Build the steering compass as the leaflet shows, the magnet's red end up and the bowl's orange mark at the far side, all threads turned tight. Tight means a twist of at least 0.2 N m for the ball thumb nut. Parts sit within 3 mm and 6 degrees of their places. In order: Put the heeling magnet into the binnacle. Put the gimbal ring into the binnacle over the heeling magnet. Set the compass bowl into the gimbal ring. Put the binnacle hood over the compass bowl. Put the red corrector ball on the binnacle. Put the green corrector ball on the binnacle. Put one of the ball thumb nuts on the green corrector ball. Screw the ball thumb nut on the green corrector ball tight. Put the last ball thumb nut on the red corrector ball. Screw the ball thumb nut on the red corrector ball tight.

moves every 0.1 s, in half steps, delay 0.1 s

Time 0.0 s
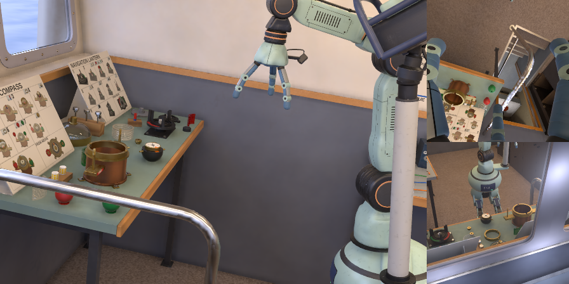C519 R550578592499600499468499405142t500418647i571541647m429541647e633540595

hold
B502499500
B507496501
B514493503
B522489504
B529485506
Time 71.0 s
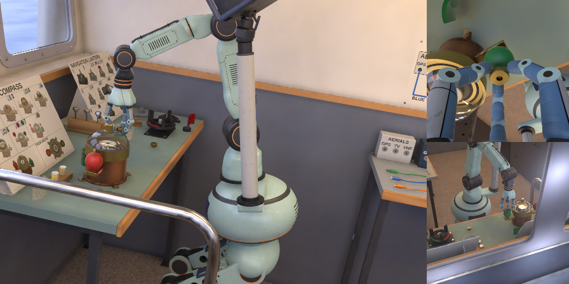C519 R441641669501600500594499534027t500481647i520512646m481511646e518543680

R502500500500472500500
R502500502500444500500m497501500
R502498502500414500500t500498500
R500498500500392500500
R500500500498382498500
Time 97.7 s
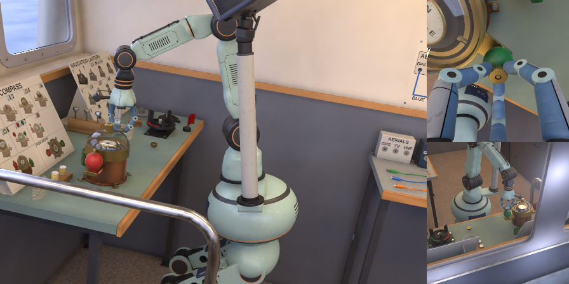C519 R441642669501600501510499600020t500483646i516507646m485510646e518543680

R500498500500536500500
R500498502500524500500t501525485i465490476m525475477
hold
Rt501525485i464492476
R500500500500500500500
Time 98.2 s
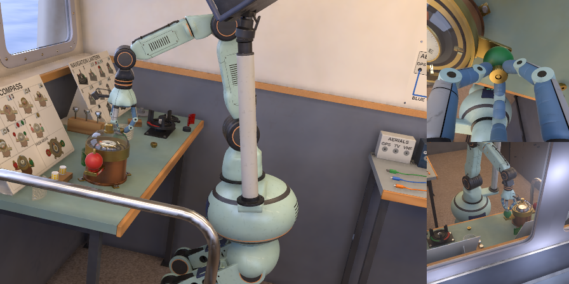C519 R441642669501600500533500594020t500483646i517506646m486511645e518543680

Rt501525485i463492476m524474477
hold
Rt501525485i463492476m524473477
hold
Rt501521489i469492481m522478482
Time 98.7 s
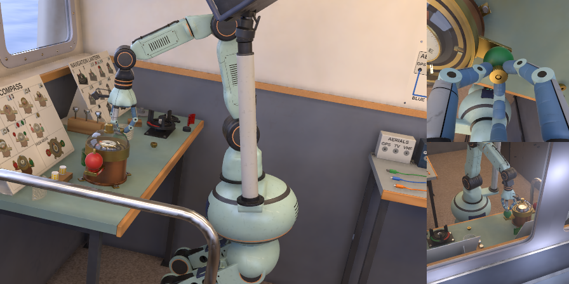C519 R441642669501600500532500595020t500483646i517507646m486511646e518543680

Rt500508496i488497495m509491495
Rt500499500i501500500m500501500
Rt500497500i502502500m497501500
Rt500496500i503503500m495502500
Rt500492500i505506500m492502500
Ri505506500m492502501
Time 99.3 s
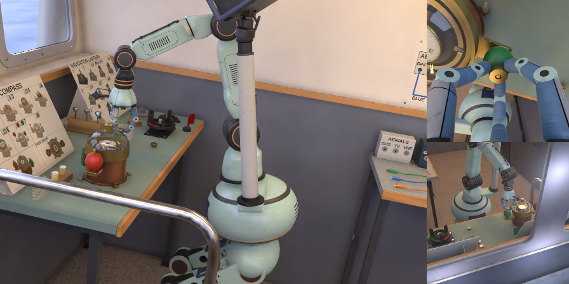C519 R441642669501600500533500594026t500479646i520508646m483513646e518543680

Ri503504500m496500501
Rt500499500
Rm500499500
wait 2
R502476504500498500500t500498500i501501500m498501500
R504454512500492500500
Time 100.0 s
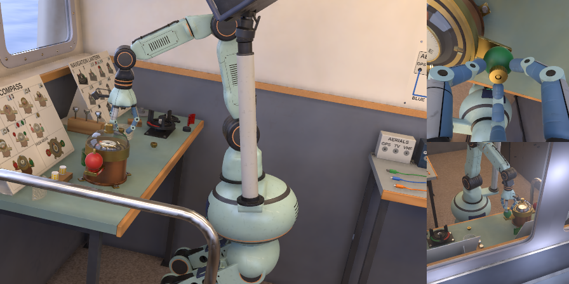C519 R441642669501600500533500594038t500473647i524513647m477514647e518543680

R519460542500462500500
R532480571500428498500m499500500
R540506589500410498500
R540528593500408500500
R540540591500408500500
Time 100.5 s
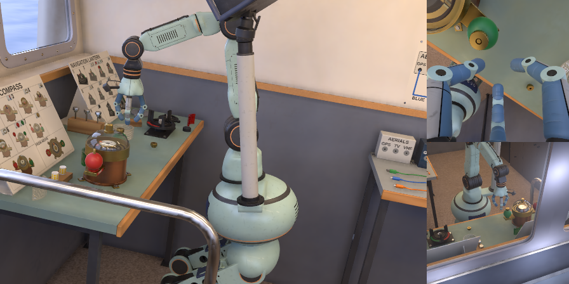C519 R447635682501600500488500599041t500471647i525514647m475514647e527541681

R542546593500404498500
R542546591502404498500
R540548591502404500500
R540550589500406500500
R540552591500404500500
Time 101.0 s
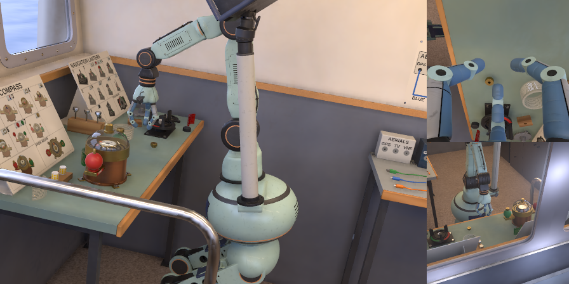C519 R458647707500600501416500554041t500471647i525514647m475514647e528541681

R538550585502408500500
R534546573502420500500
R525542555502450498500
R515532534502480498500
R508518516502494500500
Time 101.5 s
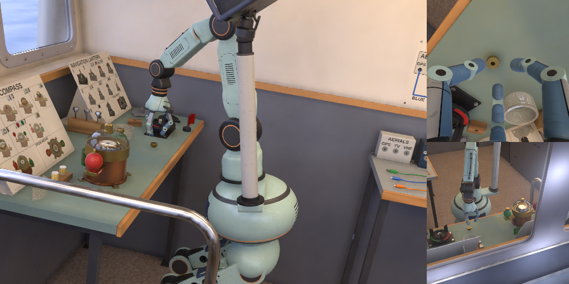C519 R467660728499600500401499484041t500471647i525514647m475514647e520543686

R502506504
hold
hold
R496524502
R492544504
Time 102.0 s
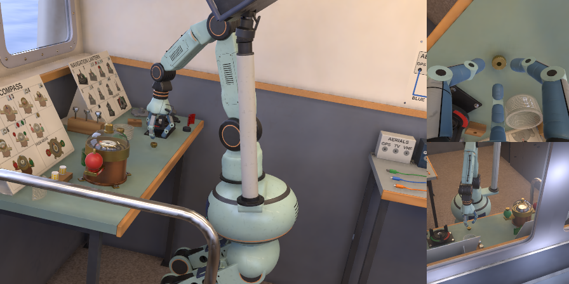C519 R468662730499600501402499481041t500471647i525514647m475514647e519543687

R494550504
R498542500
R500526498
hold
hold
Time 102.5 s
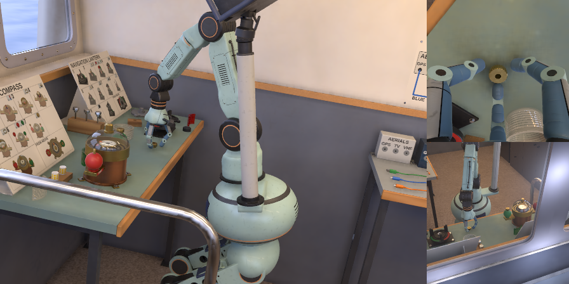C519 R467673730499600501402500482041t500471647i525514647m475514647e512546692

Rt500505500i496498500m505497500
hold
Rt500505500i496498500
Rt500505500i496497500m505497500
Rt500505500i496497500m505497500
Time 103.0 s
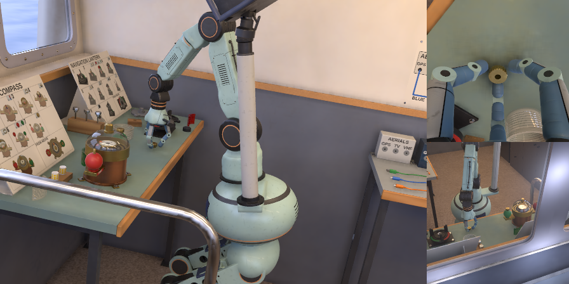C519 R467673730499600501402499482032t500476647i521512647m480512647e512546692

Rt500505500i496497500m505497500
Rt500505500i495498500m505497500
Rt500500499i495498500m501500500
Rt500504498i495497498m506497497
Rt500508496i490494494m511494494
Rm511493494
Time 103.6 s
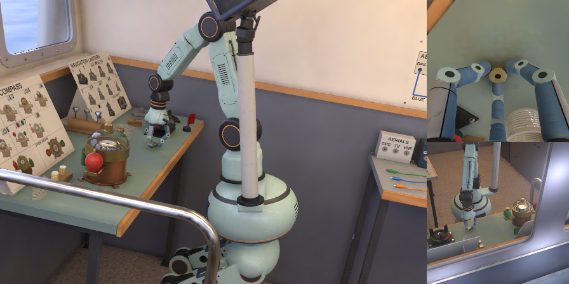C519 R467673730499600501402499482023t500480647i517510648m483510647e512546692

hold
Rm510494495
Ri491496496
hold
R500496498
R500478490
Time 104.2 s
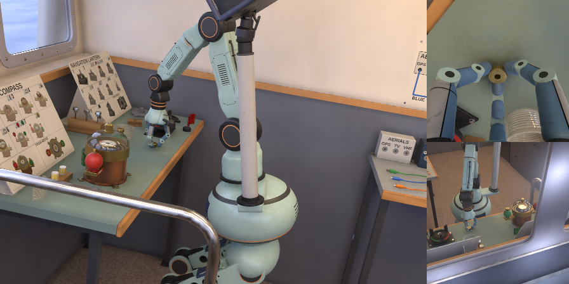C519 R467673730499600501402499482022t500481646i516509646m484509647e512546692

R501456476500494500500
R505438448500470500500
R508430420500444500500
R510430404500426500500
R510430396500414498500t500509496i490494495m512493494
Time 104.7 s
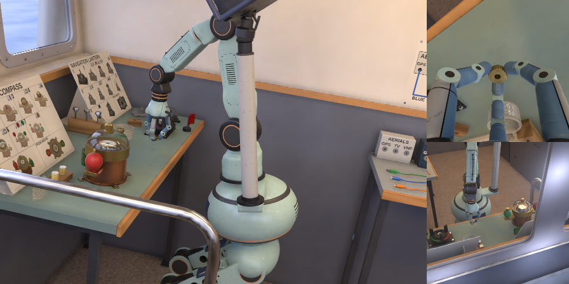C519 R468661719499600501408499461022t500481646i516509646m484509647e524542683

R508430394498410498500t500510496i488493494m513492493
R508432394496410498500t500511495m514492492
R508434394498410500500
R504436394498412500500
R494440390498412498500
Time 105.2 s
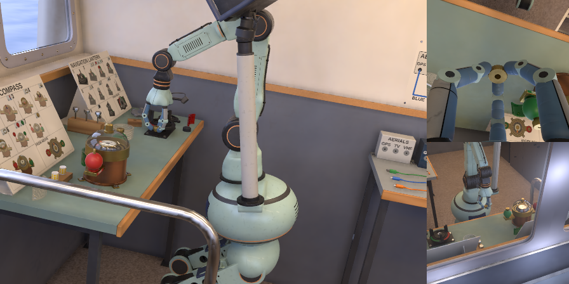C519 R470642691498600501466501406021t500481646i516509646m484509646e547539678

R483446386496410498500
R471454387496410498500
R461462387498410498500
R450472389498412498500
R438480389496410498500
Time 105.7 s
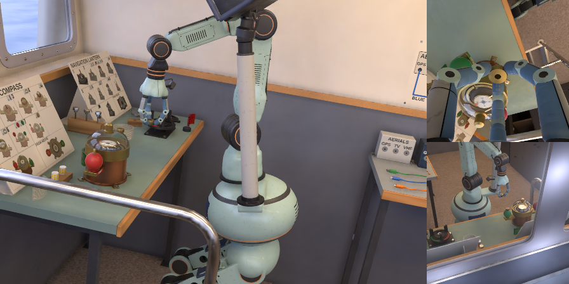C519 R466628661499600500546501411021t500481646i517509646m485509646e545539686

R428488392496410498500
R422496394498408500500i487493493m513491493
R420502400498410500500
R420504404496412500500
R422510406496420500500
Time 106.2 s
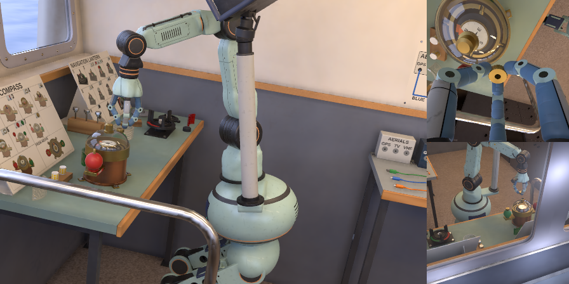C519 R447625633500600500597500475021t500481646i517509646m484509646e519543676

R430518414498434500500
R451528439498460500500
R469532465
R488520486
R496506494t500509497i489494495m511492495
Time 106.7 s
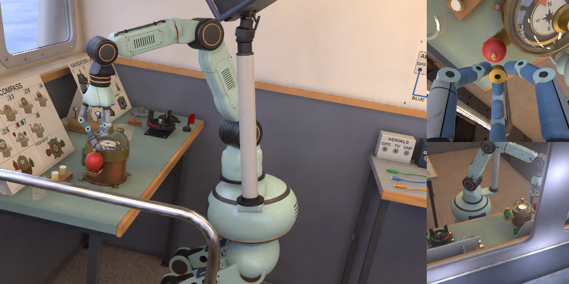C519 R432630615502600499597498523021t500481646i516509646m484509646e501552663

Rt500507497i491496496m509494496
R500500500500500502500
hold
Rt500508497i492495496
R498502500500498500500
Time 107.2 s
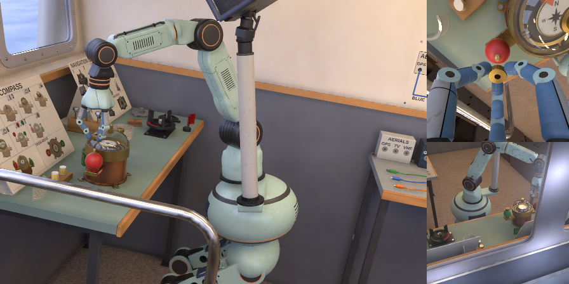C519 R432630614501600499597500523022t500481646i516509646m484509647e501552663

R498512500500486500500
R498522502500474500500
R498524502500476500500
R500524500500484500500
R500522500
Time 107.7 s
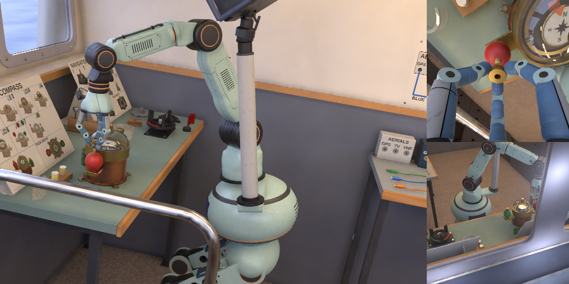C519 R431635614501600499593500537022t500481647i516509646m484509647e500553662

R500516500500498500500
R500514500
R500514500
R500514500
R500512500
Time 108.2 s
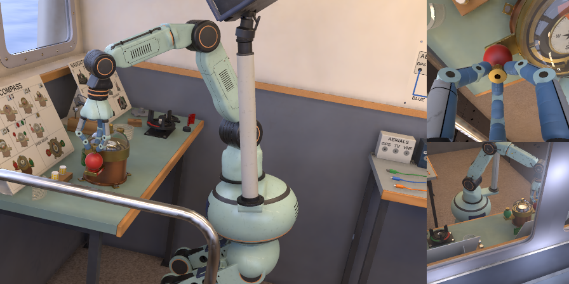C519 R431639614501600499592500539022t500481647i516509646m484509647e499553662

hold
hold
R500502500500526500500t500509496i490494495m512492494
R500502500500558500500t500508497i492495496m509493495
R500502502500588500500t500509496i490495495m510492494
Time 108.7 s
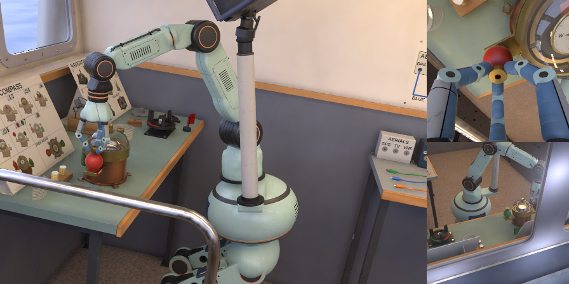C519 R431640614501600499595500532021t500481646i517509646m484509647e499553661

R500502502500608500500t500510495i488494494m512491493
R500502500500618500500t500511495i487493494m513490493
R500502500500620500500
R500502500500620500500
R500502500502622500500
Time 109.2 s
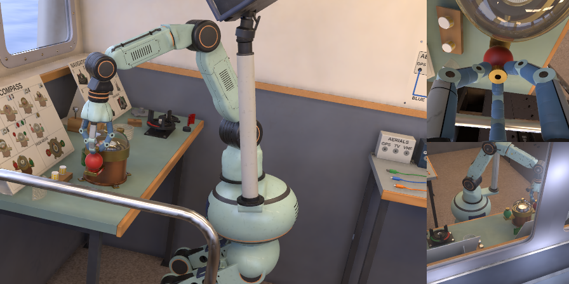C519 R431640614499600498580499440021t500482646i516509646m484509647e499553662

R500502500502620500500
R500502500500622502500
R500502500500622502500
R500502500500620500500
R500502500500618500500
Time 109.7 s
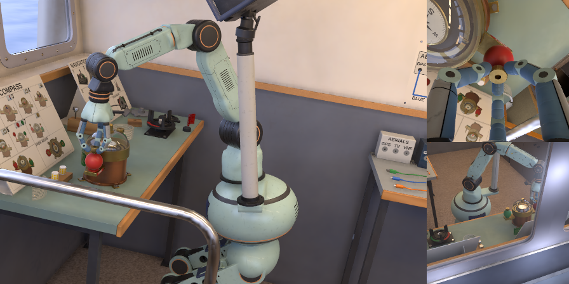C519 R431640614498600500480500402021t500482646i516509646m484509647e500553662

R500502500500620500500
R500502500500620500500
R500502500500620502500
R500502500500622502500
R500502500500618500500
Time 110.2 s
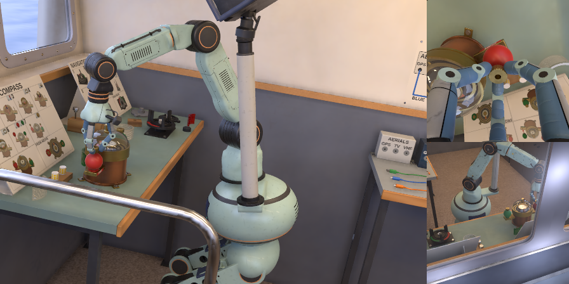C519 R431641614499600501403499475021t500482646i517509646m484509647e499553661

R500502500500620500500
R500502500500618502500
R500502500500620502500
R500502500500622500500
R500502500500618500500
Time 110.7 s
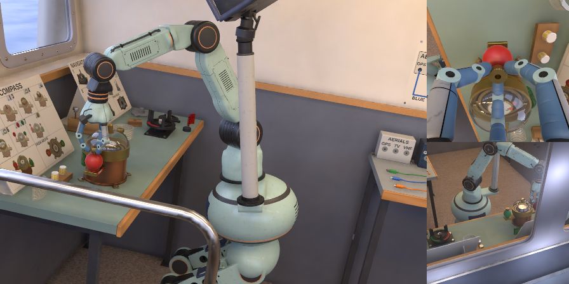C519 R431641614500600501436499577021t500482646i517508646m484509647e499554661

R500502500500618502500
R500502500500620502500i487494494
R500502500500616500500t500508497i490496496m510493495
R500502500500598500500t500503499i496498499m503497499
R500502500500570500500t500499500i501500500m499500500
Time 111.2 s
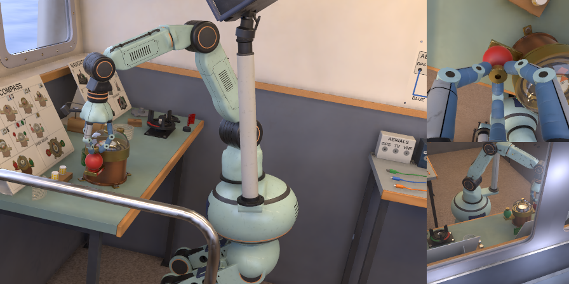C519 R431641614501600500540500592021t500481646i517509646m484509647e498554661

R500502500500538500500t500497500i503501500m498501500
R500502500500514500500
Ri501501500
hold
R500500500500496500500t500497500i503502500m495503500
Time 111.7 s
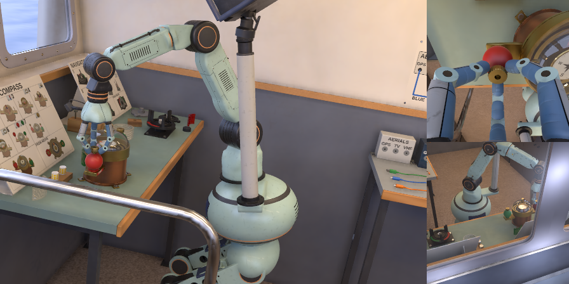C519 R431641614501600499568500573027t500478646i520509646m482510647e499553661

R498500500500474500500i503503500
R498500500500444500500t500497500
R500500500500414500500t500498500
R500500500500392500500
R500500500500382500500
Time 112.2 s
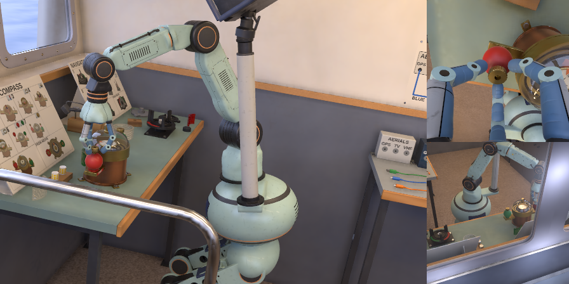C519 R431641614501600500535500594035t500475646i522512646m478513647e498554661

R500500500500378498500
R500500500500382498500
R500500500500382500500
R502498500500380500500
R502498500500382498500
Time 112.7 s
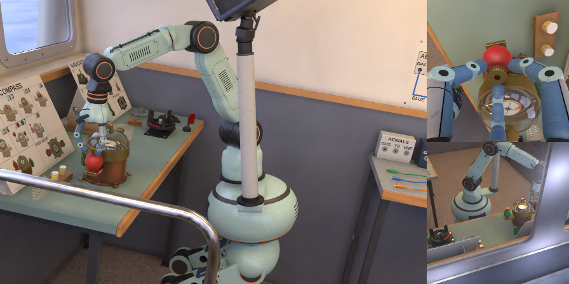C519 R431641614501600501431499573036t500474646i522513647m477513647e498554661

R500500500500382498500
R498500500500382498500
R500500500500380500500
R500500500500380500500
R500500500500380498500
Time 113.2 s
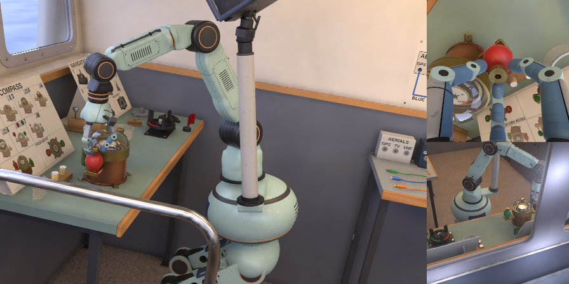C519 R431641614499600501404499471036t500474646i522513647m477513647e499553661

R500500500500380498500
R500500500500382498500
R500500500500378500500
R500500500500380500500
R500500500500382498500
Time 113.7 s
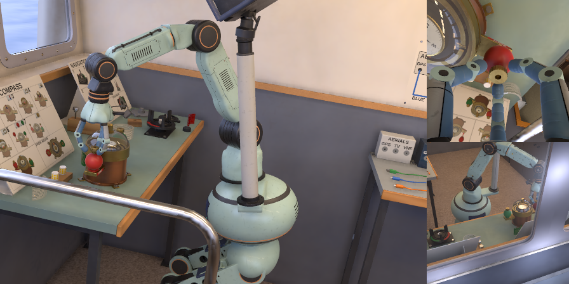C519 R431641614498600500485500401036t500474646i522513647m477513647e500553662

R500498500500382498500
R500500500500382500500
R500500500500382500500
R500500500500382498500t500505500i496498500m505497500
R500500500500380498500
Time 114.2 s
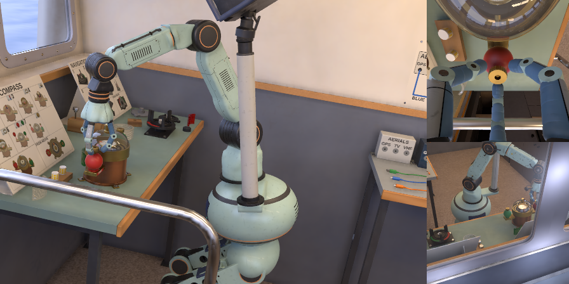C519 R431641614500600499588500453036t500474646i522513647m478513647e499553662

R500500500500384500500t500505500i496498500m505497500
R500500500500402500500t500505500i496498500m505497500
R500500500500428500500t500505500i496498500m505497500
R500500500500462500500t500499500i496498500m501499499
Rt500502499i498498499m504498498
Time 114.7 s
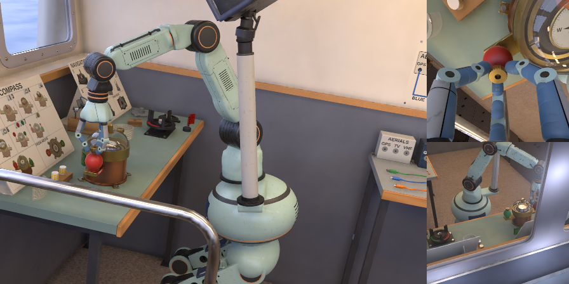C519 R431641614501600499594500533024t500480647i517510647m483509648e499553661

R500500500500498500500t500507497i493495496m510496495
Rt500510496i491494495m512495495
hold
R500500502500504500500
R500500502500528500500
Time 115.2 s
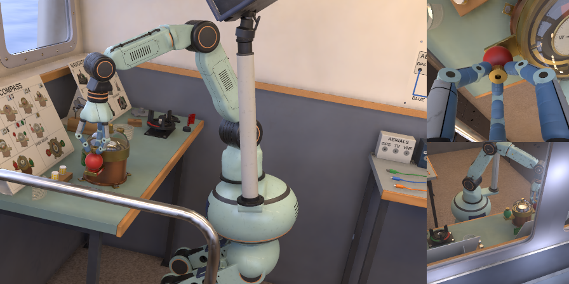C519 R431641614501600499593500538022t500481646i516510646m484509647e499553661

R500500500500556500500
R500500500500586500500t500509496i490494495m512493494
R500500502500608500500m511493495
R500500502500618502500i488494494m512492494
R500500502500618502500t500510495i487493493m513491493
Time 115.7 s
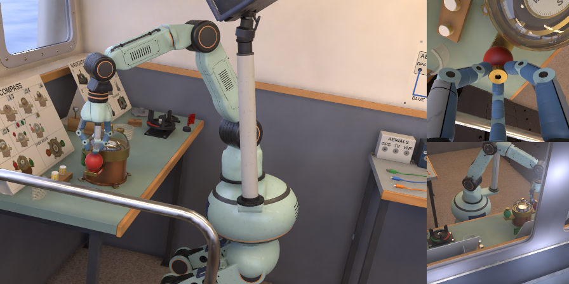C519 R431641614500600499595499469021t500482646i517509646m484510647e499553662

R502498500500620500500t500511495m514491492
R500498500500620500500
R500500500500618500500
R500500500500622502500
R500498500500622502500
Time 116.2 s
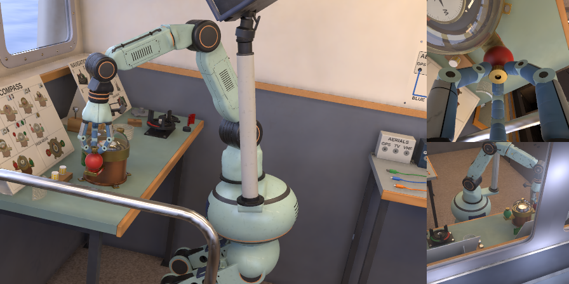C519 R431641614499600499514499401021t500482646i516509646m484509647e499553662

R502498500500620500500
R500500500500620500500
R500500500500618500500
R500498500500618500500
R500500500500620500500
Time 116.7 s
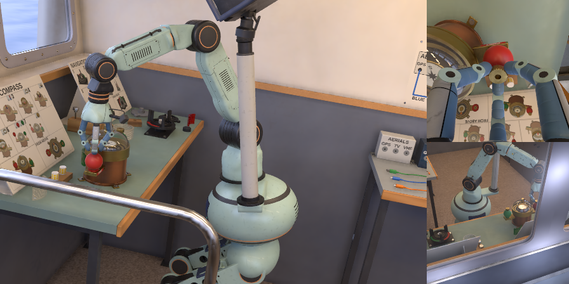C519 R431641614499600501417500444021t500482646i517509646m485509646e499553661

R500500500500622502500
R500498500500620502500
R500500500500618500500i486493493m513490493
R500500500500620500500
R500498500500620500500
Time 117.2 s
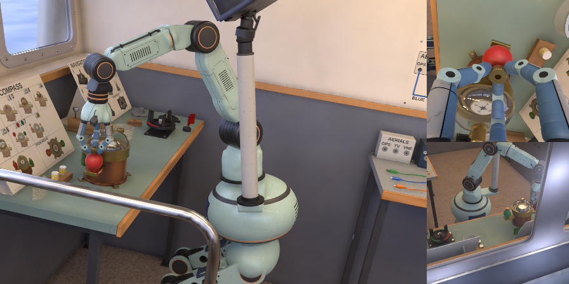C519 R431641614501600501414500551021t500482646i517509646m484509646e499554661

R500500500500618502500
R500500500502620502500
R500498500500618500500
R500500500500620500500
R500500502500618502500t500508497i490495495m510493495
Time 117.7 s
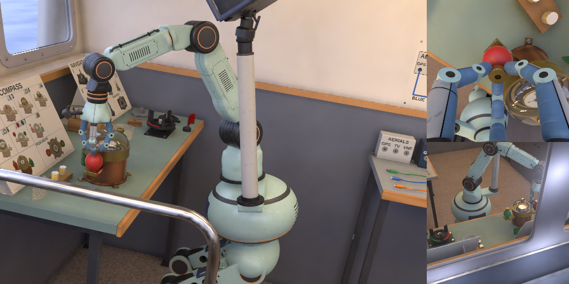C519 R431641614502600500508500600021t500482646i516509646m484509647e498554661

R500500500500596502500t500503499i496498499m504498499
R500500500500574500500t500499500i501501500m499501500
R500500500500542500500t500497500i503502500m497501500
hold
Ri501501500
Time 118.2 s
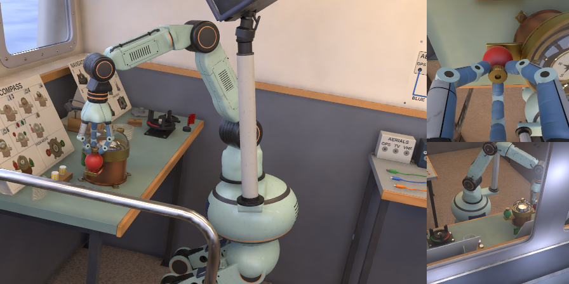C519 R431641614501600499568500573026t500479647i518510646m482510647e499553661

Rm499501500
R500500500500494500500t500496500i503502500m496503500
R500500500500472500500
R500500500500444500500
R500500500500414498500
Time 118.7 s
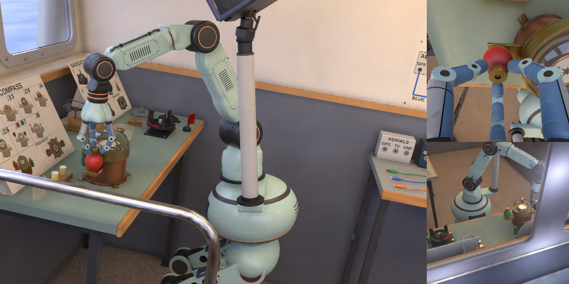C519 R431641614501600499557500582034t500475647i521512646m478512647e499553661

R500500500500394498500
R500500500500384500500
R500500500500380500500
R500500500500380500500
R500500500500380498500
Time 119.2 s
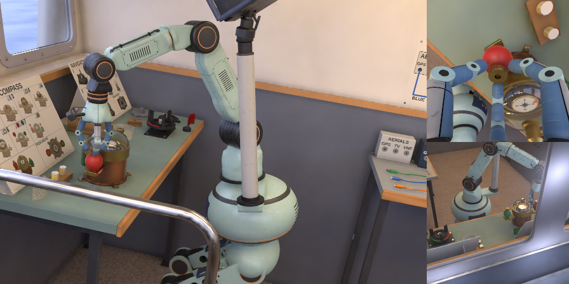C519 R431641614501600501460500591036t500474647i522513646m477513647e498554661

R500498500500380498500
R500500500500382500500
R500500500500382500500
R500500500500382498500
R500500500500380498500
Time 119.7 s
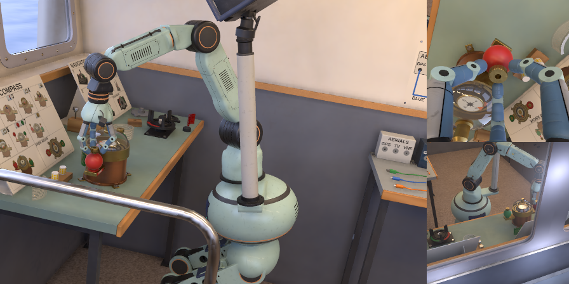C519 R431641614499600502400499504036t500474647i522513646m477513647e499553661

R500500500500380498500
R500500500500378500500
R500500500500380500500
R500500500500380498500
R500500500500382498500
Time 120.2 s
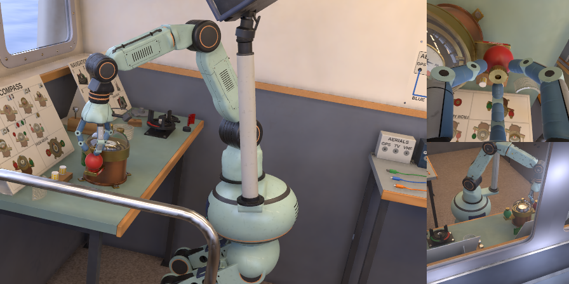C519 R431641614498600500453500412036t500474647i522513646m477513647e499553661

R500500500500380498500
R500500500500380500500
R500500500500380500500
R500500500500380500500
R500500500500380498500
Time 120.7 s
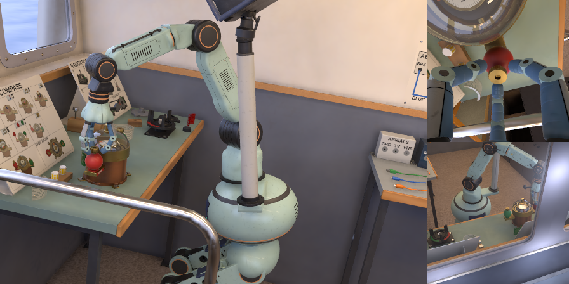C519 R431641614499600499559500419036t500474647i522513646m477513647e499553662

R500500500500380498500t500505500i496498500m505497499
R500500500500378500500
R500500500500382500500t500505500i496498500m505497500
R500500500500404498500t500505500i496497500m504498500
R500500500500430498500t500505500i496497500m504498500
